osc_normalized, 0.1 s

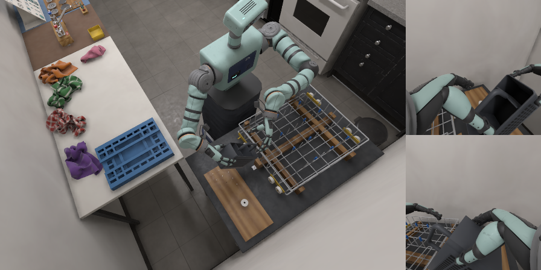R 435 -377 1167, 20 75 -63, 97 -24 2, 70, tips 10 -1 105, 20 83 106, 5 80 107. L 462 -247 1165, -15 -73 -67, -98 20 0, 81, tips 12 10 103, 20 -89 104, 5 -89 105. Base. Camera 714 -620 2101, -41 20 -89, 60 79 -10

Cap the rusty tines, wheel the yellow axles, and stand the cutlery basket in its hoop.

[0.000, 0.000, 0.000, 0.000, 0.000, 0.000, -0.37, 0.000, 0.000, 0.000, 0.000, 0.000, 0.000, 0.000, 0.000, 0.000, -0.010, -0.044, -0.051, -0.033, 0.004, 0.000, -1.00, 0.000, 0.000, 0.000, 0.000, 0.000, 0.000, 0.000, 0.000, 0.000, 0.000, 0.000, 0.000]
